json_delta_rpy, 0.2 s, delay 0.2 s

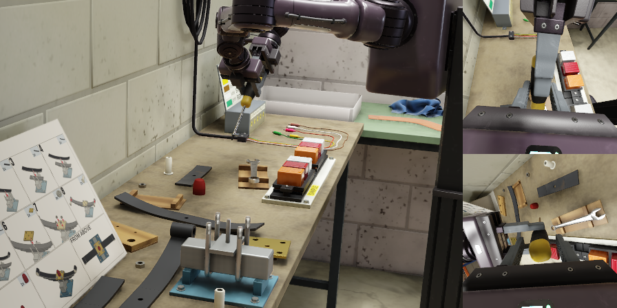R 477 -16 259, 0 66 -75, 0 -75 -66, 58. L 478 2 241, 0 -71 -71, -100 0 0, 35. Base. Camera -347 1937 609, 40 -88 -25, -91 -42 5

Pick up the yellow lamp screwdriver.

{"right": {"position": {"x": 0.3, "y": 0.6, "z": 0.3}, "rotation": {"roll": 0.0, "pitch": 0.1, "yaw": 0.0}, "grip": 0.40}, "left": {"grip": 0.26}}
